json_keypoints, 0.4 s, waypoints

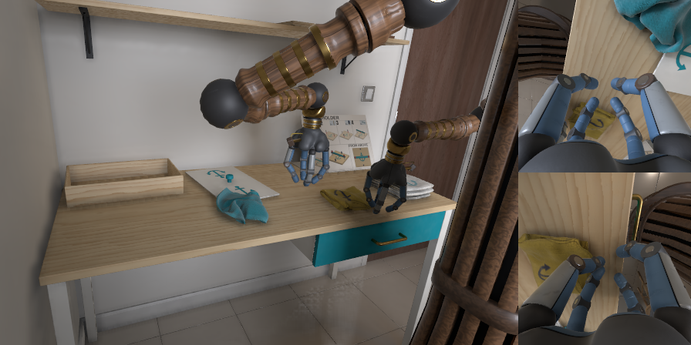R 377 -73 36, 18 0 -98, -69 71 -13, 35, tips 0 -12 179, 42 0 179, 0 42 179, -13 0 179. L 466 196 130, 0 1 -100, 39 92 1, 40, tips 0 30 179, 30 0 179, 0 -30 179, -30 0 179. Base. Camera -416 814 498, 85 -42 -32, -42 -90 7
{"right": {"points": [355.8, -72.6, 154.1, 395.8, -92.2, 39.4, 358.2, -53.3, 32.6], "thumb": [0.0, -12.4, 179.0], "index": [42.2, -0.1, 179.1], "middle": [-0.1, 41.7, 178.9], "ring": [-13.0, 0.4, 179.2]}, "left": {"points": [465.9, 195.5, 249.7, 477.5, 223.9, 129.9, 454.1, 169.0, 129.5], "thumb": [0.0, 29.7, 179.0], "index": [29.8, 0.0, 178.9], "middle": [0.1, -29.5, 179.1], "ring": [-29.7, 0.3, 179.1]}, "base": [0.0, 0.0, 0.000]}

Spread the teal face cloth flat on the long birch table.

{"right": {"points": [357.5, -74.9, 180.8, 390.9, -95.2, 64.1, 352.8, -56.1, 59.3], "thumb": [0.0, -12.3, 178.9], "index": [42.5, -0.1, 179.1], "middle": [-0.1, 42.1, 179.0], "ring": [-12.3, 0.4, 178.7]}, "left": {"points": [465.5, 195.4, 249.9, 477.1, 223.6, 130.1, 453.9, 169.0, 129.7], "index": [29.7, 0.0, 178.9], "middle": [0.1, -29.4, 179.1], "ring": [-29.7, 0.3, 179.2]}}
